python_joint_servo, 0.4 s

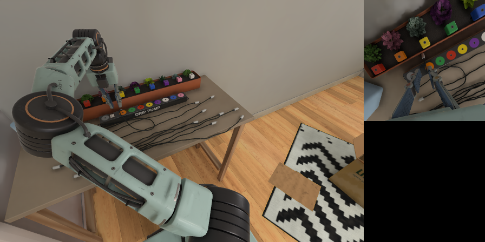R joints -48 64 -81 70 64 85 173, 640 124 881, 10 -2 -99, -22 -98 0, 24. Torso joints 210. Base. Camera -7 100 1348, 63 -30 -71, -43 -90 0
arm.servo_j([-0.846, 1.120, -1.420, 1.226, 1.111, 1.483, 3.014])
arm.gripper.move(0.024)
torso.move(0.210)
base.move(0.000, 0.000, 0.000)

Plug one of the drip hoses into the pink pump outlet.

arm.servo_j([-0.833, 1.146, -1.386, 1.249, 1.127, 1.436, 2.980])
arm.gripper.move(0.019)
